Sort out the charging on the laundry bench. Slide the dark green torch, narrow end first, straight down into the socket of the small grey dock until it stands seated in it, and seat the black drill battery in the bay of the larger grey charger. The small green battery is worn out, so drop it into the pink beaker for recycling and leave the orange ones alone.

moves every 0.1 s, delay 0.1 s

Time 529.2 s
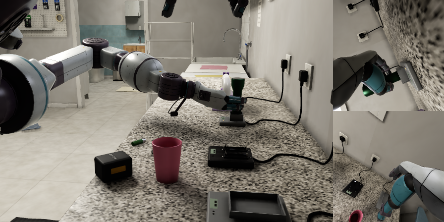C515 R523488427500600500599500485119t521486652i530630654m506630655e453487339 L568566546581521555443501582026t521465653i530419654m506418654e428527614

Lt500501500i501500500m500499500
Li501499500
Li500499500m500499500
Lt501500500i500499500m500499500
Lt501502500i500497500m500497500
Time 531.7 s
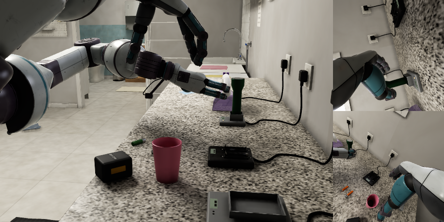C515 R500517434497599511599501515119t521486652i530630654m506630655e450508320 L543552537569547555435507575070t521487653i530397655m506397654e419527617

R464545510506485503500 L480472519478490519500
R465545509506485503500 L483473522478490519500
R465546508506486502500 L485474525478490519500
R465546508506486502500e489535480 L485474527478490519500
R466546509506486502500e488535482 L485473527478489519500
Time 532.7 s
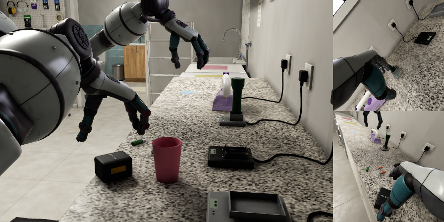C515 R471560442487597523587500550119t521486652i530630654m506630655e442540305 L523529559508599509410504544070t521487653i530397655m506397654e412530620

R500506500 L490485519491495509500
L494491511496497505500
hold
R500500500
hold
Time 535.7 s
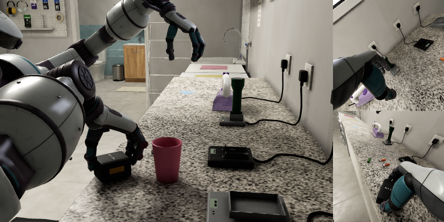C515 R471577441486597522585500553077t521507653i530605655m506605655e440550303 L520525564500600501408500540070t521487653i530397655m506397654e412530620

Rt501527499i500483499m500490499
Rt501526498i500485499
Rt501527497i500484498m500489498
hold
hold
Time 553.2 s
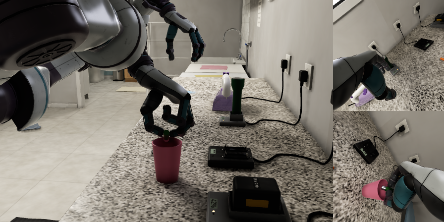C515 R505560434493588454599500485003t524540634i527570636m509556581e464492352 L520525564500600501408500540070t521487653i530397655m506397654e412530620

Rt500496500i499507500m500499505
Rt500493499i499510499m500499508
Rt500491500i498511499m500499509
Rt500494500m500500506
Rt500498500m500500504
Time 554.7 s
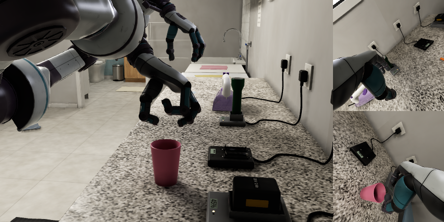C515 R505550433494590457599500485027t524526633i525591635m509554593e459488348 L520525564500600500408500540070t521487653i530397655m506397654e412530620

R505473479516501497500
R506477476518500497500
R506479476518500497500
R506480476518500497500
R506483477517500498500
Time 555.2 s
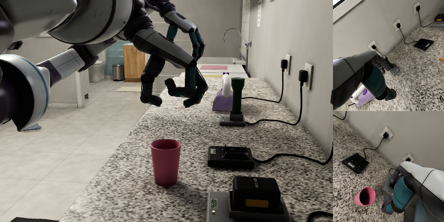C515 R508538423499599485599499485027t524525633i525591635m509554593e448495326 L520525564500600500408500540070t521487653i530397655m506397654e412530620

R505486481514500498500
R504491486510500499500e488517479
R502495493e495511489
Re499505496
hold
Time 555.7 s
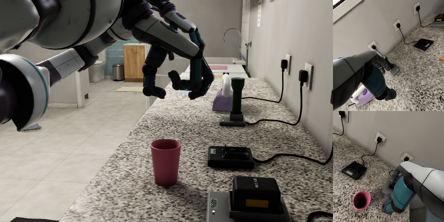C515 R510534418500600500599500485027t524525633i525591635m509554593e442502316 L520525564500600501408500540070t521487653i530397655m506397654e412530620

R500500500
hold
hold
hold
hold
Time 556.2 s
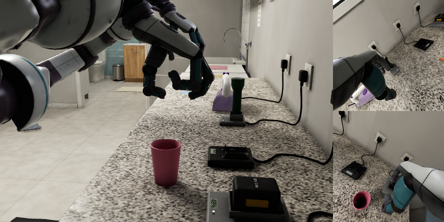C515 R510534418500600500599500485027t524525633i525591635m509554593e442502316 L520525564500600501408500540070t521487653i530397655m506397654e412530620

hold
hold
hold
hold
hold
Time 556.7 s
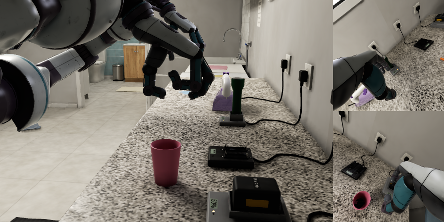C515 R510534418500600500599500485027t524525633i525591635m509554593e442502316 L520525564500600501408500540070t521487653i530397655m506397654e412530620

hold
hold
hold
hold
hold
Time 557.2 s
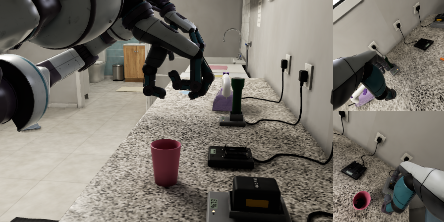C515 R510534418500600500599500485027t524525633i525591635m509554593e442502316 L520525564500600501408500540070t521487653i530397655m506397654e412530620

done
